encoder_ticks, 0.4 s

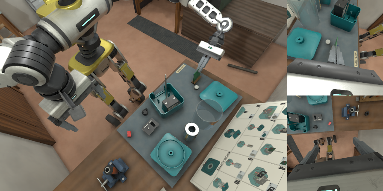R joints -21 130 37 109 -52 87 -142, 373 -279 325, 0 0 -100, 0 -100 0, 110. L joints 74 42 -87 58 -46 73 -98, 534 190 85, -8 -75 -66, -98 16 -7, 1. Torso joints 400. Base. Camera 648 -292 707, -37 32 -87, 81 57 -14
1811,3526,2472,3283,1457,3041,431,110,2890,2525,1055,2710,1528,2883,931,1,400,0,0,2048

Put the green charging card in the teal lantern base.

1811,3526,2472,3283,1457,3041,431,110,2932,2545,1054,2827,1511,2866,1025,0,400,0,0,2048
